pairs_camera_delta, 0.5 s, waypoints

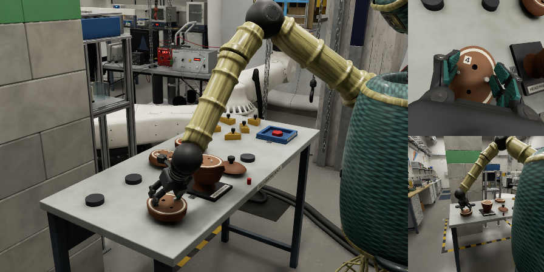R -125 189 1286, -34 55 76, 85 -17 50, 73. Base. Camera 686, 1 -94 -34

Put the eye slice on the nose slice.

position x=+21 y=-104 z=-1 rotation rx=+0.1 ry=-7.2 rz=-2.7 grip=-10 | base forward=+0 left=+0 turn_left=+0.0
